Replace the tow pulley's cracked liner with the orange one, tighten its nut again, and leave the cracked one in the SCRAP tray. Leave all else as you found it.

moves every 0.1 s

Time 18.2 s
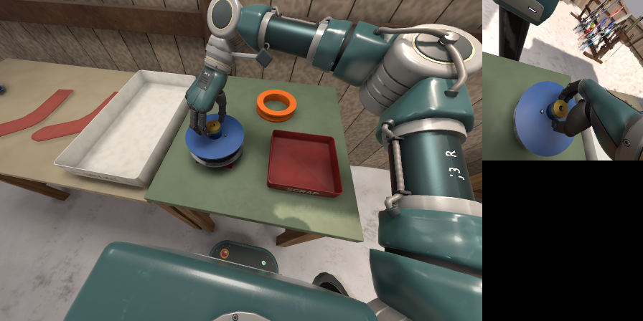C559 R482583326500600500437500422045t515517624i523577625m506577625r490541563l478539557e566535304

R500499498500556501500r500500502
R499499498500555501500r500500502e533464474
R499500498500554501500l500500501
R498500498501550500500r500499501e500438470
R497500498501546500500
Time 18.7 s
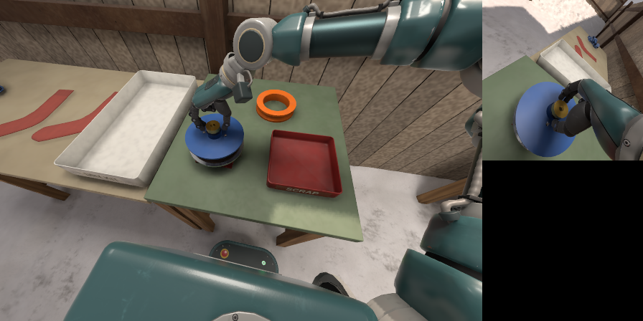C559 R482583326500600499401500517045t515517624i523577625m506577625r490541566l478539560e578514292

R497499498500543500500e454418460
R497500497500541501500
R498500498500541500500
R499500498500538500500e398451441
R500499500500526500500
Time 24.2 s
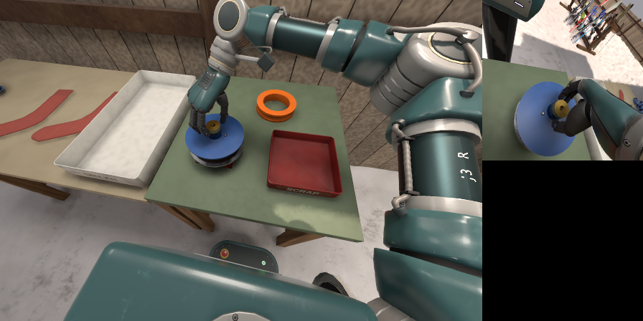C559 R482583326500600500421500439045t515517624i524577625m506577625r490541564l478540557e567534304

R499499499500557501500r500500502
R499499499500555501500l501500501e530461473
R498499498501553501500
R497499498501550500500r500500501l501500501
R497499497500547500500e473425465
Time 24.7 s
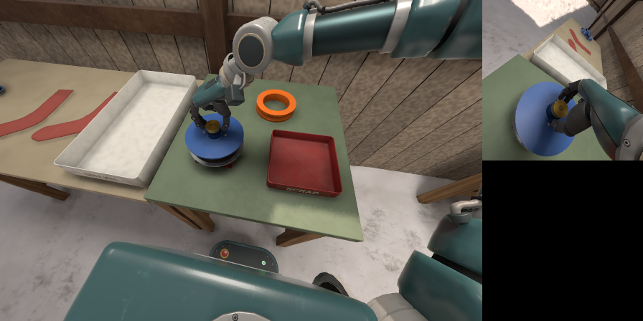C559 R482583326500600500402500520045t515517624i524577625m506577625r490541566l479540559e578513291

R497500497500544500500l500499501
R497499497500543500500e415414444
R497500497500542501500
R499499499501536501500
R501499500501520500500
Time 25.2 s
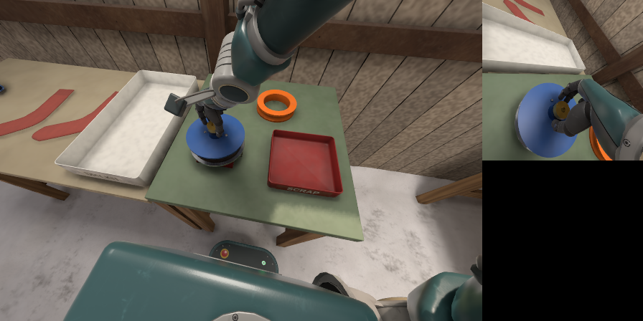C559 R483583326500600500444500583045t515517624i524577625m506577625r490540566l478539560e537476264

R501500501500507500500
hold
hold
hold
hold
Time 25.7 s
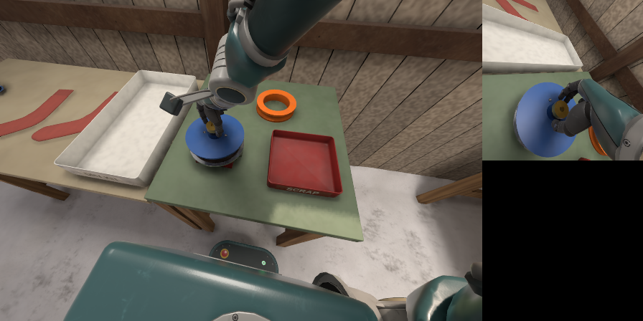C559 R483583326500600500446500584045t515517624i524577625m506577625r490540566l478539560e532476261

hold
R499500499500499500500t500503500i500497500m500497500
Rt500509500i500492500m500492500e508501505
R499499499500499500500t500503500i499499500m500499500
R499499499500498500500t501509498i499497499m500496498r500500498l501500499
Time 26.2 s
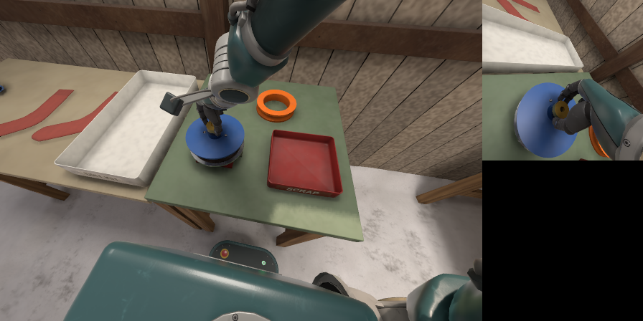C559 R483583326500600500445500584037t515522624i524573625m506574626r490540566l478539560e535476262

R499500498500493500500t501516496i499494498m500492497r500500497l501500497
R499500499500487500500t502519495i499491498m500490497e546514527
R499499499500476500500t502519495i499490499m500488497r500500497l501500497
R499499500501467500500t502522494i499490498m500487496r500500497
R501499501501462500500t502523493l501501498
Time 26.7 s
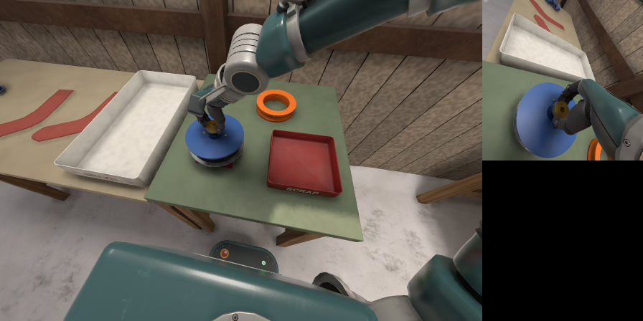C559 R482583325500600500422500562032t516524624i523570625m506572625r490540562l479539556e563490279

R501499500500460500500t501521494m500489497r500500497l500500498e562583543
R500499500500458500500t500523494i499489498m500488497l500500498
R500499500500455500500t500524493m500487496r500501497l500500498e515568530
R500500501500450500500r500501497l500501498
R499500500500446500500t499523493i499488497e480547527
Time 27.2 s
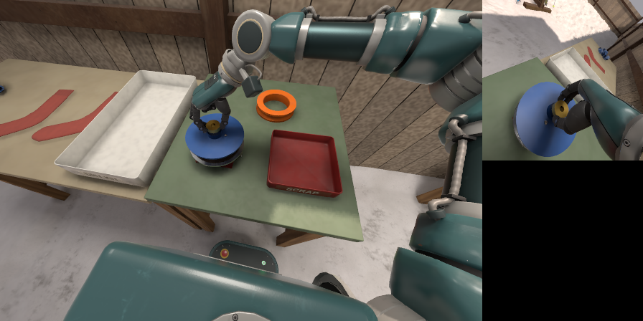C559 R482583326500600500402500481031t517525624i524571625m506572625r490541557l479540552e579526297

R498500500500444500500
R498500500500442499500r500501499l500501499e455524523
R498500499500442499500
R498500499501442499500e446508515
R498500499501442499500r499501499l500501500e444499510
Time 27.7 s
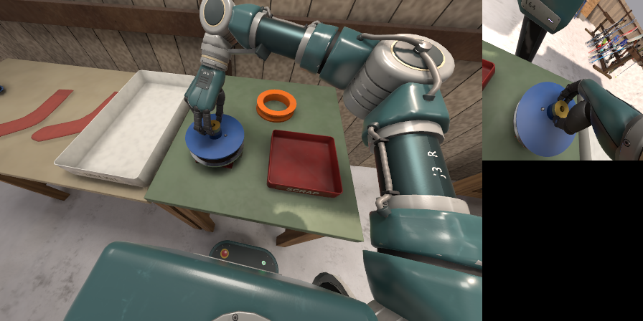C559 R482582326499600500464500407031t516525624i524570625m506572625r490542556l478541551e559538307

R498500498501441499500e445494506
R497500498501441498500e448489501
R497500498501442498500e452470493
R497500498501442499500e456455486
R498500498501447499500e466459484
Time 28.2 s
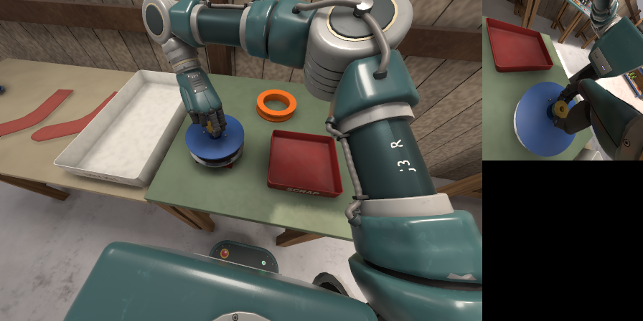C559 R482582326499600500560500420031t516524624i524570625m506571625r489542556l478542551e535527305

R498500498501460499500
R498500498501475499500e489489495
R499500498500488499500
hold
Rt498524492m500488496r500501500
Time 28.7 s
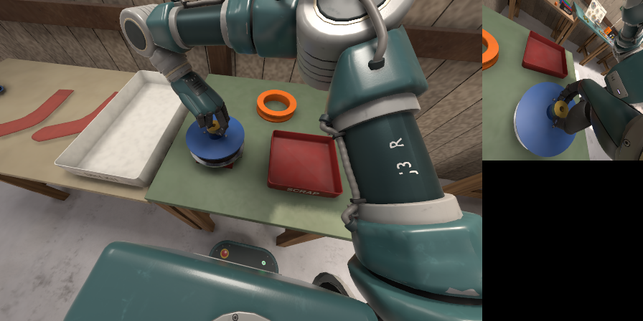C559 R482582326500600499582499442031t516524624i524570625m506571625r489543556l478542551e530521303

hold
Rt499515497i499493499m500493498
R499500498501502500500t500503500i500499500m500499500r500499500
R499500498501507500500t501499500i500501500m500501500
R499500498500516500500t500499500i500502500m500501500
